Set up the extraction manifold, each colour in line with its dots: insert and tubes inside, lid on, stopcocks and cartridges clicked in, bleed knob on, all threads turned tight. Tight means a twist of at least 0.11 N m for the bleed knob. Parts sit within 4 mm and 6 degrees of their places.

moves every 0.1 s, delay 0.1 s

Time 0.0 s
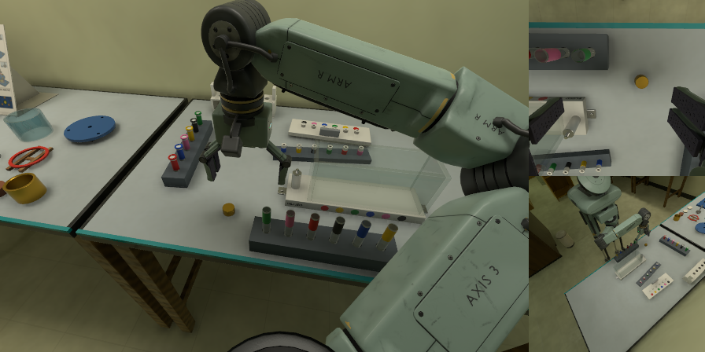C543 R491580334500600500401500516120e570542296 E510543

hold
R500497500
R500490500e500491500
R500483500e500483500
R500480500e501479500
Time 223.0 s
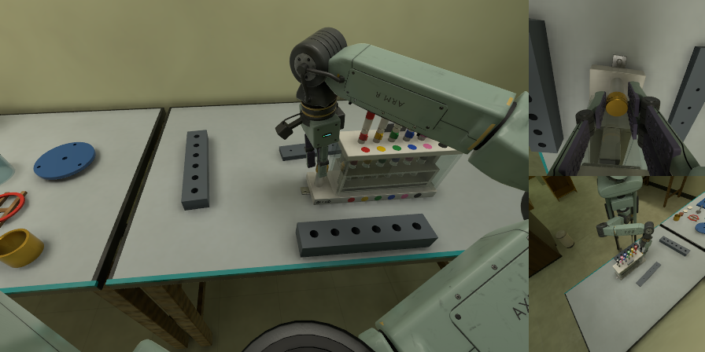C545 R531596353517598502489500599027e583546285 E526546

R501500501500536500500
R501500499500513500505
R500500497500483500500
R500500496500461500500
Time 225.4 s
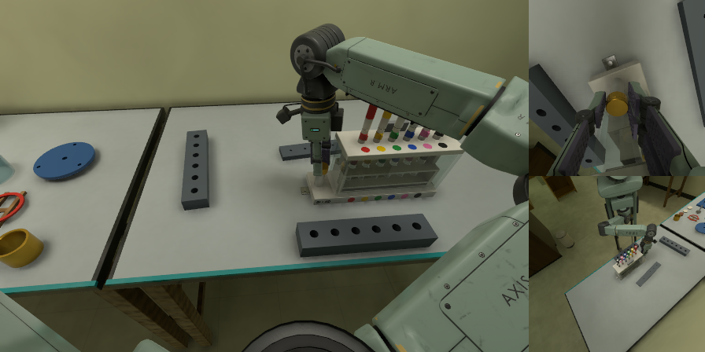C545 R531596353516599495527500596030e580542288 E526546

R500500497500461500500
R501500498500472500500
R500500498500479500500
R500500499500480500500
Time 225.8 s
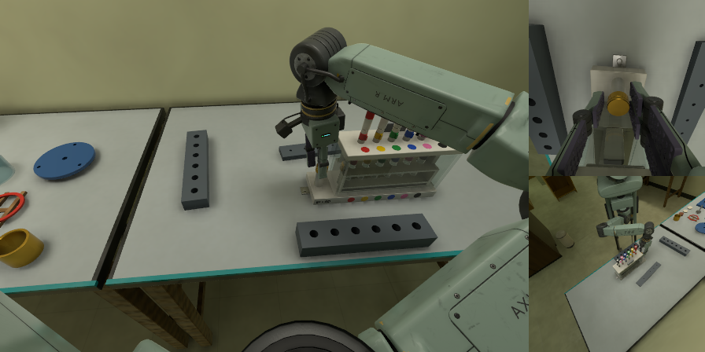C545 R531596352517598504476500597032e583546285 E526546

R500500499500480500500
R501500499500478500500
R501500498500468500500
R502500497500459500492
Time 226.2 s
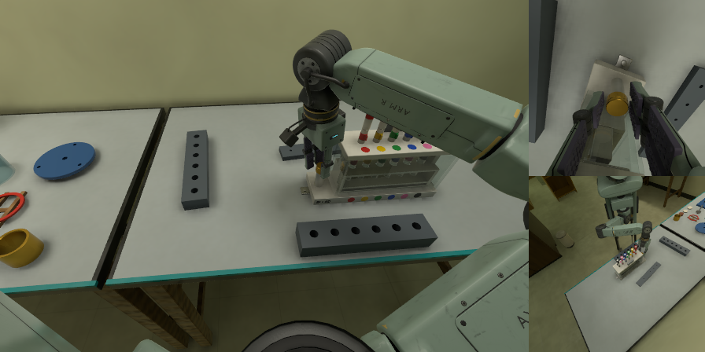C545 R531596352515598509450500587032e585549284 E526546

R502500498500468500500
R501500499500485500500
hold
hold
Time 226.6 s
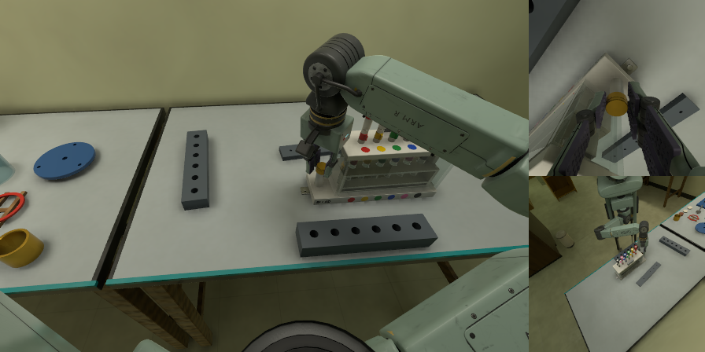C545 R532596351511598514422500562027e588554280 E526546

R500500500499500500500
hold
hold
R499500501500522500500
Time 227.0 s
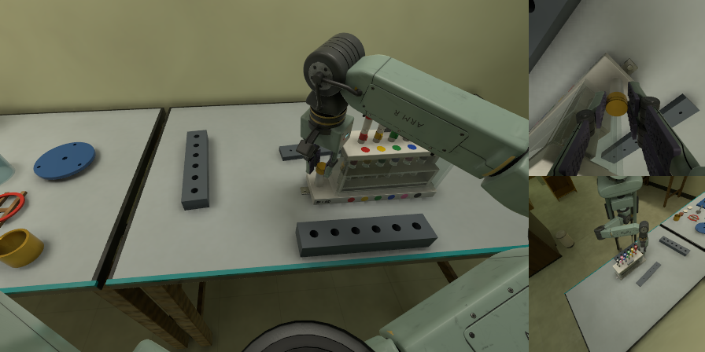C545 R532596351511599514422500562027e588554280 E526546

R498500502500544500500
R498500503500555499500
R499500503500556499500
R500500502500543500500
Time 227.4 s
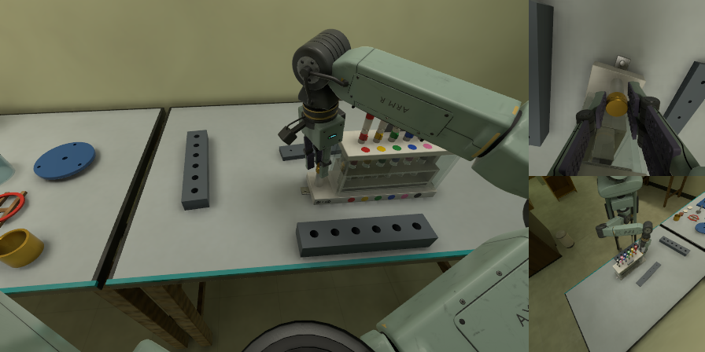C545 R531596352517598505470500595027e584548284 E526546

R501500501500528500500
R501500500500519500500
R501500500500517500500
R501500500499517500500
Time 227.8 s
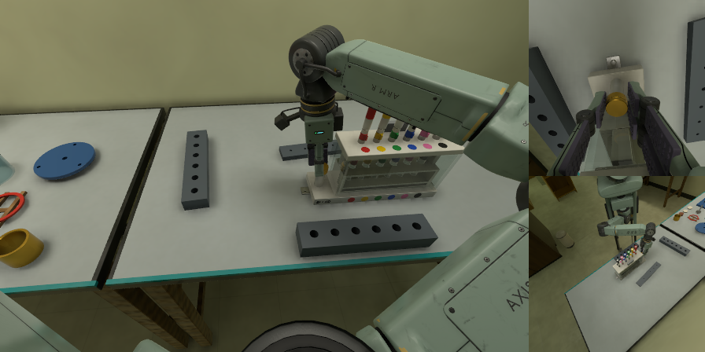C545 R531596353517599499510500599027e581543287 E526546

R501500499499517499500
R501500499500513499500
R501500498500504500505
R501500496499481500500
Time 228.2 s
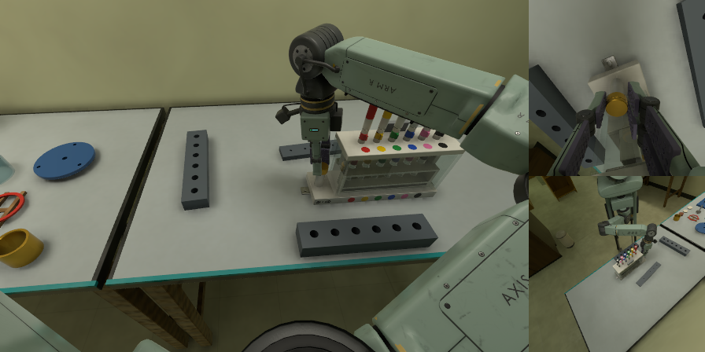C545 R531596354517599495530499595027e579542288 E526546

R500500495499461500500
R500500496500460500500
R500500498500471500500
R500500499500478500500
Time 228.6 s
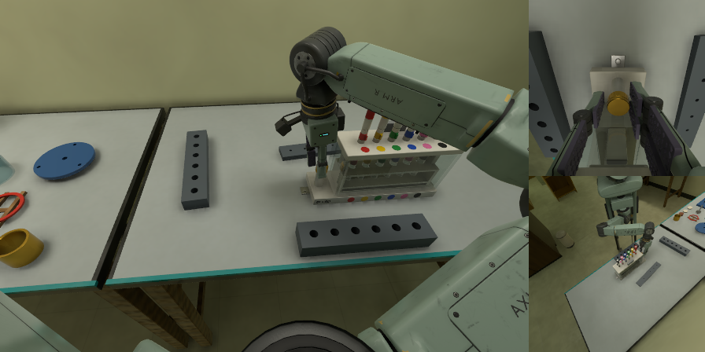C545 R531596352517599503481500598032e583546285 E526546

R500500499500480500500
R501501498500481500500
R501500498500478500500
R501500498500467500500
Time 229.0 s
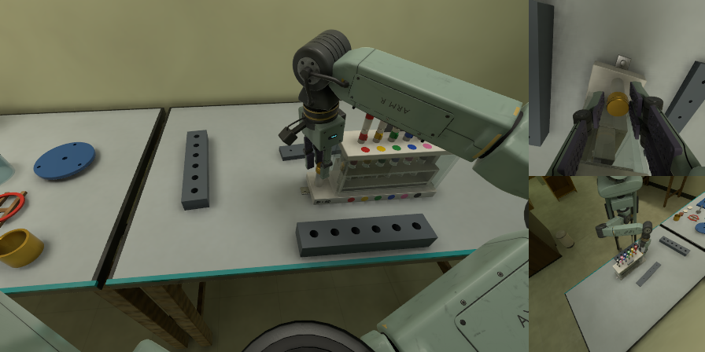C545 R531596352516598508457500590032e584548284 E526546

R502500498500458500493
R502500498500467500500
R501500499500487500500e502500495
R499500500499517499500
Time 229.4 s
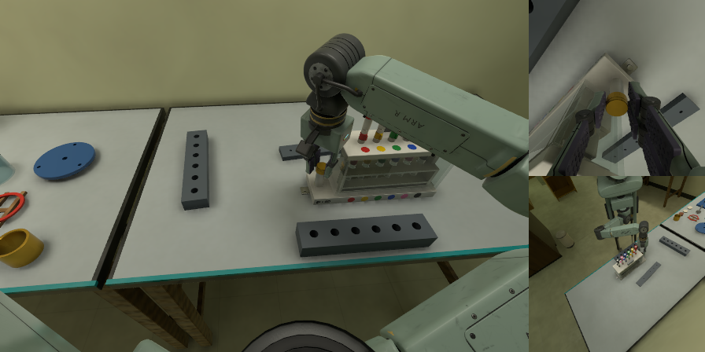C545 R532596351510598514421499562028e588554280 E526546

R498500502499542500500
R498500503499557500497
R499500504500561500497
R500500503500560499500
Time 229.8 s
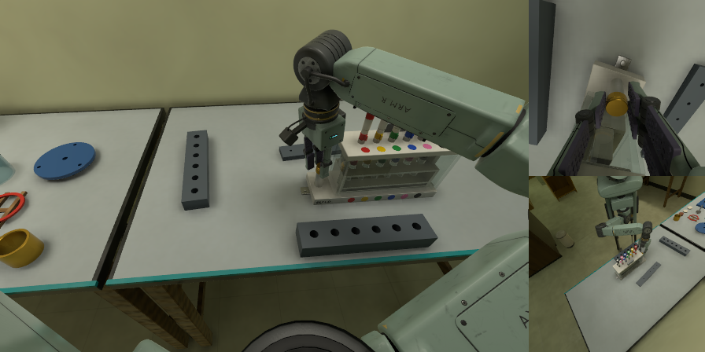C545 R531596352516599505469500595027e584547283 E526546

R500500503500553499500
R501500501500535499500
R501500499500516500504
R500500498500499500500
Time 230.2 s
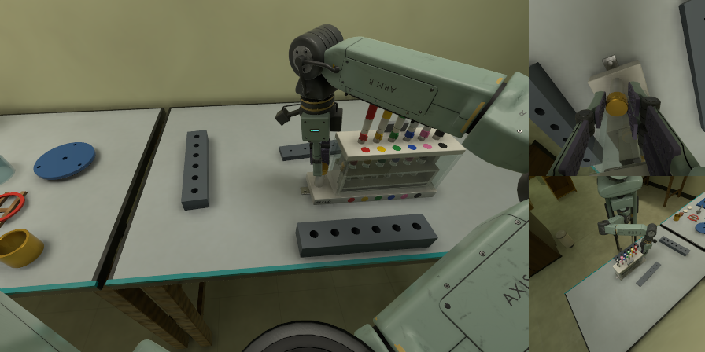C545 R531596354517598495529500596027e579540287 E526546

R500500497500488500500
R500500498500482500500
R500500499500481500500
R499500499500481500500
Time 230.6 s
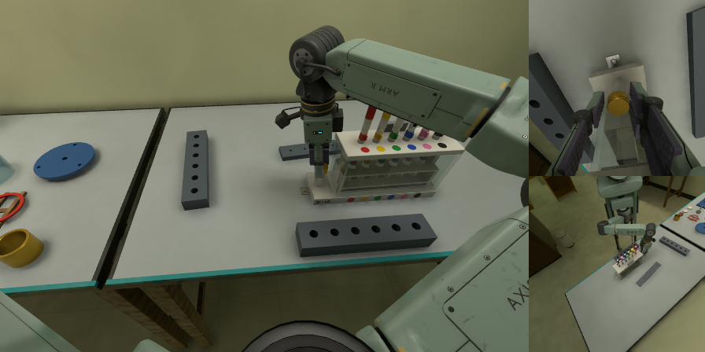C545 R531596353517598498512500599032e580541287 E526546

R499500498500479500500
R500500497500465500500
R501500496500450500500
R503500496500443500500
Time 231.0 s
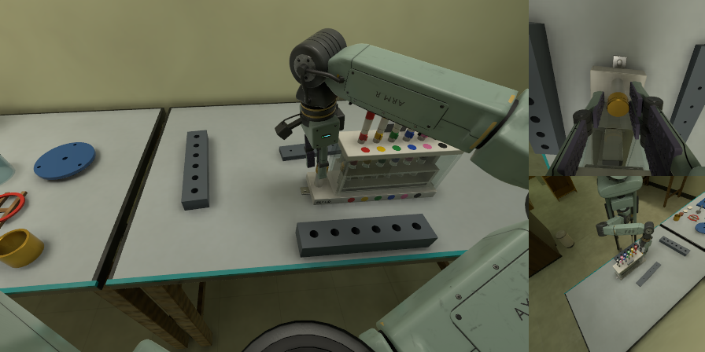C545 R531596352517598505471500596032e582544285 E526546

R503500497500448500493
R502501498499465499500
R501500500500487499500
R499500501499517500500
